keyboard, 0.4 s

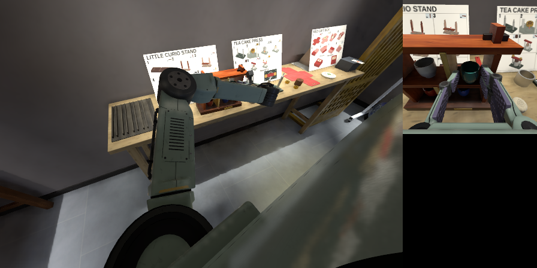R 181 383 669, -31 34 89, 95 0 33, 44. Base. Camera 1327, 0 76 65, 100 0 0

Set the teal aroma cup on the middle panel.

> d1 f1 s4 i4 j1
